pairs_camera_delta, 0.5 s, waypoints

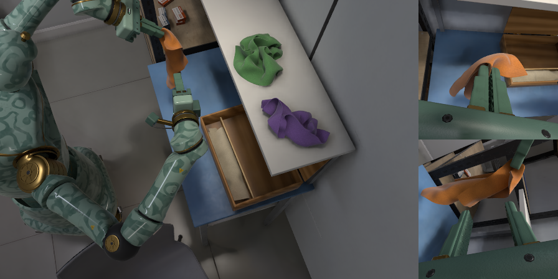R -87 -152 953, -19 -79 58, 5 -60 -80, 44. L -143 -305 978, 77 18 62, 10 91 -39, 3. Base. Camera 1144, 0 -40 -92

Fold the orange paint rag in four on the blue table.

R: position x=-17 y=-87 z=+1 rotation rx=+0.8 ry=-10.2 rz=+4.2 grip=+1 | L: position x=+0 y=-1 z=+0 rotation rx=+0.0 ry=+0.1 rz=+0.1 grip=-2 | base forward=+0 left=+0 turn_left=+0.0
